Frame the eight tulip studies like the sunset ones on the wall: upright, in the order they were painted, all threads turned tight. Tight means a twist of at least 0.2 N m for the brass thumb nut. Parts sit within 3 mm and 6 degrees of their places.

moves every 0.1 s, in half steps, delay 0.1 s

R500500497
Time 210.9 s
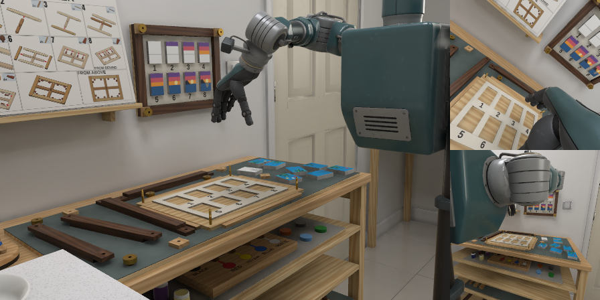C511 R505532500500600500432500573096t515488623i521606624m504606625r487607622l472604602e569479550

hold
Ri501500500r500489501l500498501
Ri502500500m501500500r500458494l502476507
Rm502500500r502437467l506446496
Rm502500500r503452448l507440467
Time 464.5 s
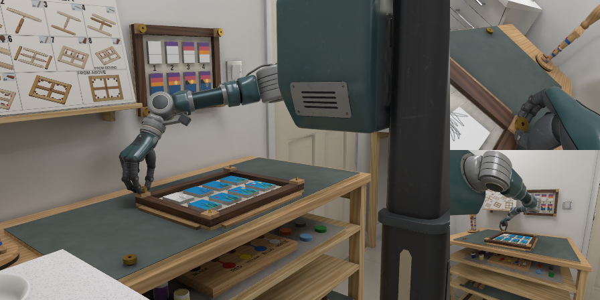C511 R445575509501600500436501424018t515531624i524564626m506564625r490540561l479540555e536512538

R500498497498574501500t500507499r500500497l500500498
R499498496500570500500t500508498l500500498e515472514
R499500496500570500500t500507498r500501498l500501498e514510505
R500500497500572500500
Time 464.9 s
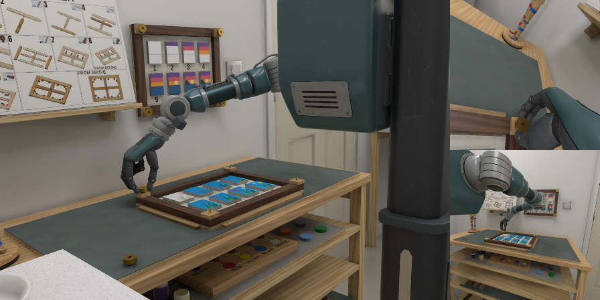C511 R445575509501600501406501466019t514530625i523564625m506564626r491540558l479540553e542505544

R500500497500576500500t502508498i500497499r499501499l500501499
R500500497500586500500t502509498i500496499r499501499l500501499
R500500497500594500500t502508498
R499498498500598500500m500495498r500502499
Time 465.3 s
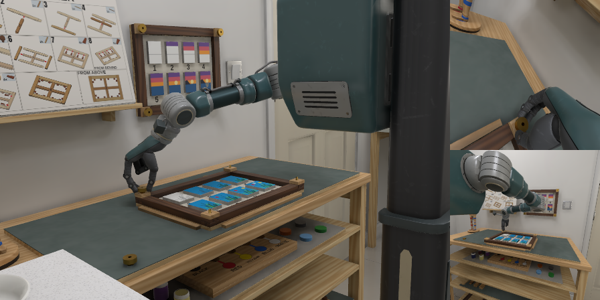C511 R445575509501600500403501523019t514530624i524564625m506564626r490541557l478541551e542510542

R499498498500600500500t501510498
R499500498500600500500t501511497i499495499m500494498
R499500498502600499500e434520439
R499498498502600499500t502511497m500495498
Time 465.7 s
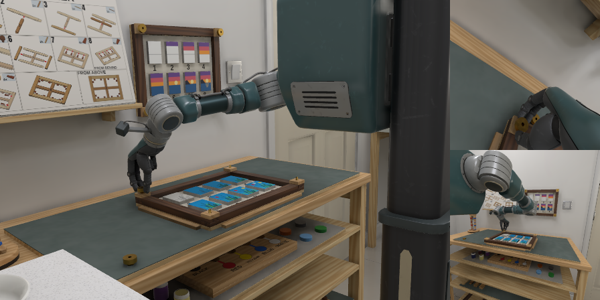C511 R445575509500600499442501581018t513530624i524563625m506564625r490543556l478541551e533517534

R500498497502600499500t503512497
R500500497499598498500e435502428
R500500497499596498500e433468435
R500498497502586499500e443460442
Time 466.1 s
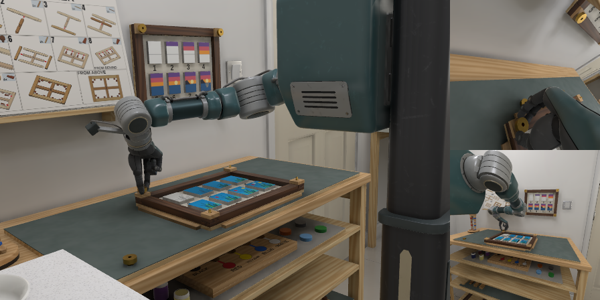C511 R445575509500600499509501600018t513530624i524563626m507564625r490543556l478541551e520520520

R502498499502568499500e457470452
R502498499500538500500t506511497i499496498m499493497
R503498498500514500500
hold
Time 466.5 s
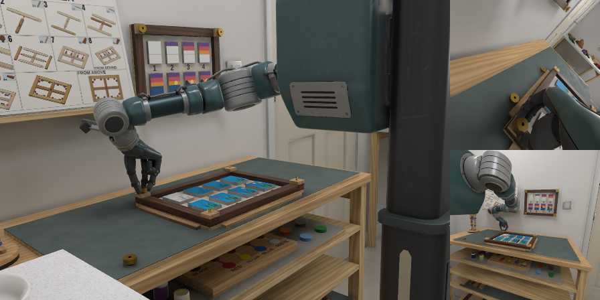C511 R445575509500600500547500588018t511531624i524564625m506564625r490543556l478541551e511514511

Rt507511497m500495498
hold
Rm500496499
Rt503505499i499497499m500498499
Rt499500500i499500500m499500500
Rt500499500i500501500m500501500
Rt501498500i500502500m500502500
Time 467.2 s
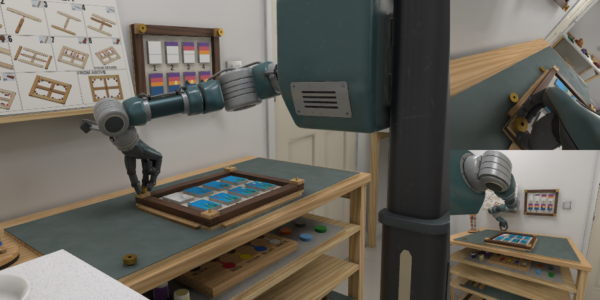C511 R445575509500600500548500588020t511529624i524565625m505564625r490543556l478541551e511514511

Rt501498500i501502500m500502500
Rt501497500i500503500m500503500
Rt502494500i500506500m500506500r500498504l500498502
Ri499504500m501505500r500499503l500498505
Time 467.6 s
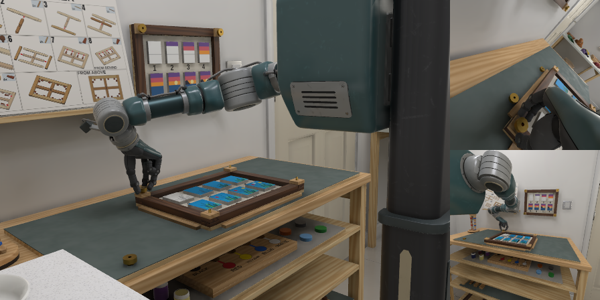C511 R445575509500600500548500588026t512526624i525568625m506567625r490543556l478541551e511514511

Rt502497500m501504500r500497504l501498505
Rr500499505l500500502
R500494500500494500500i500501500l500500502
R501486502500486500500r500501503
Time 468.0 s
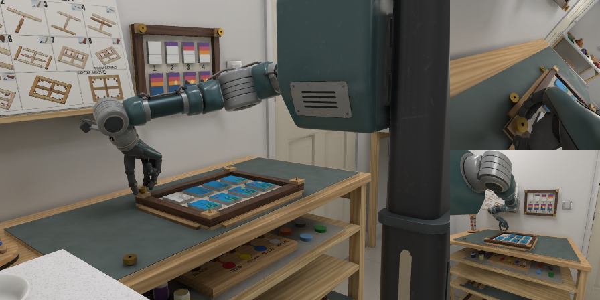C511 R445574509500600500547500588034t514522624i524571625m506572625r490540563l478539556e511514511

R501470509500470500500r500500502l501499502
R502456513500452500500r500500502l501500502e522462551
R502454516500438500500
R503462518500428500500
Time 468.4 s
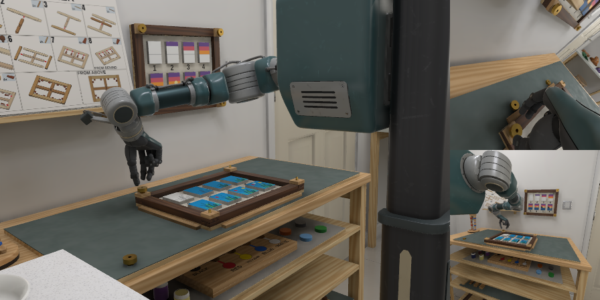C511 R444568511500600500523500597035t514522624i524572625m506572625r490540565l479539559e514510517

R504476519500422500500l500500501
R504488519500420500500
R501498519500420500500e561478560
R501500519500420500500e563478556
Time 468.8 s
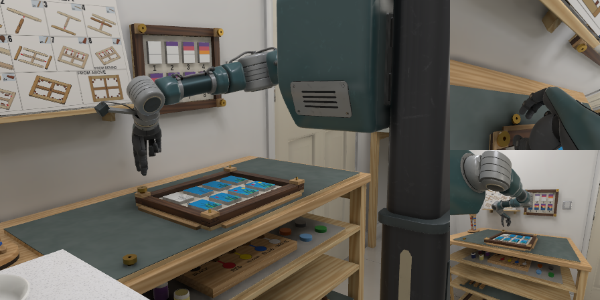C511 R445564516501600500467500594035t514522624i524572625m506572625r490540566l479539559e524504531

R501500519500420500500e564484550
R501498519498420501500e562488544
R500500517498420501500e560490538
R500500517501420502500e552488531
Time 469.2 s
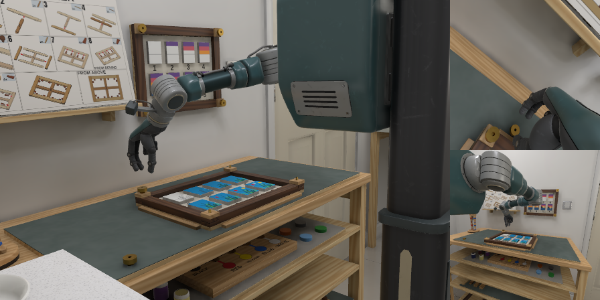C511 R445564520501600500420501560035t514522624i524572625m507572625r490540566l479539560e537500541

R500506517501420502500
R501518519500420500500
R501536519498426501500
R499552516498434501500
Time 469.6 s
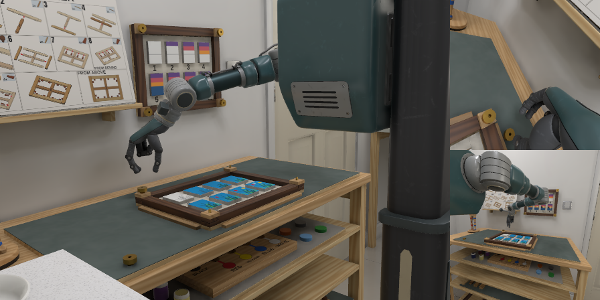C511 R446567524501600501400501507035t514522624i524572625m507572625r490540566l479539560e546498546

R499550513500448500500
R498536507501462502500
R500518503501478502500
R502508499
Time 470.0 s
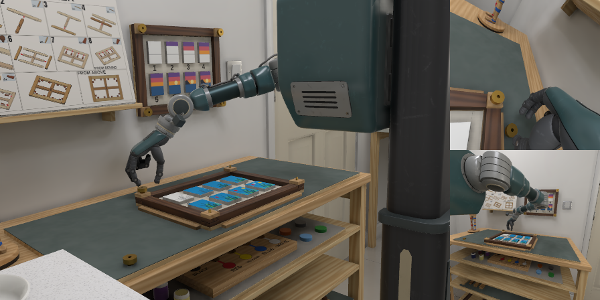C511 R445576527500600500404500473035t514522624i524572625m507572625r490540566l479539560e546504546

hold
hold
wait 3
R502498496
hold
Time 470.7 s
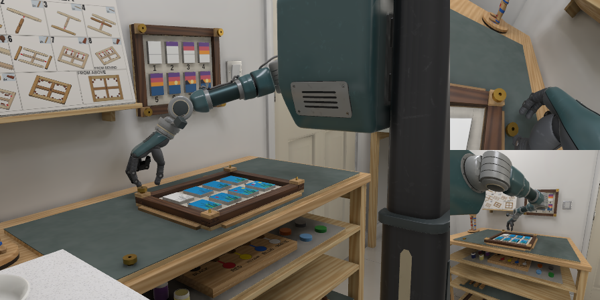C511 R445576527500600500404500472035t514522624i524572625m507572625r490540566l479539560e546506545

hold
R500500497
R502506496
R501510494
R501516494499498498500
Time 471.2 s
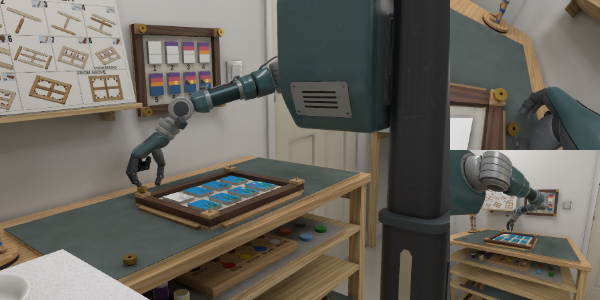C511 R446577526500600500404500472035t514522624i524572625m507572625r490540566l479539560e547506546

R502518496
R502520496
R500518497
R500514497
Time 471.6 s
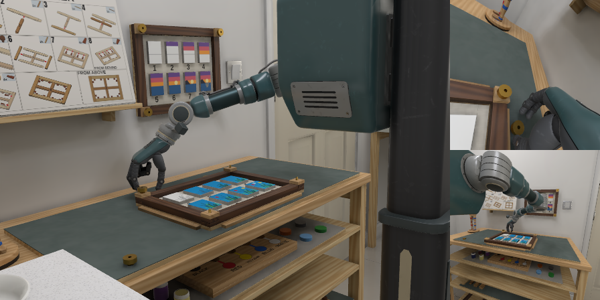C511 R446581526501600499404501471035t514522624i524572625m507572625r490540566l479539560e546508545

R499506498
R498502497
R496502495
R494502495
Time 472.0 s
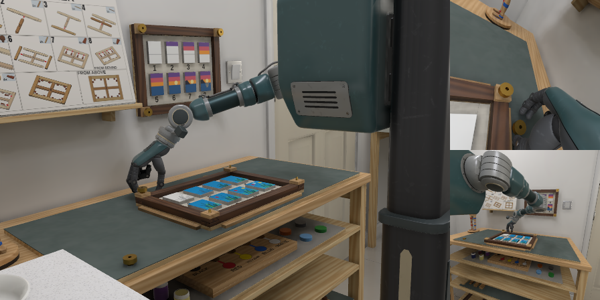C511 R446582526501600499404501471035t515522624i524572625m507572625r490540566l479539560e546510544

R494504495
R494504495e489496495
R494504495e489496495
Re495502496
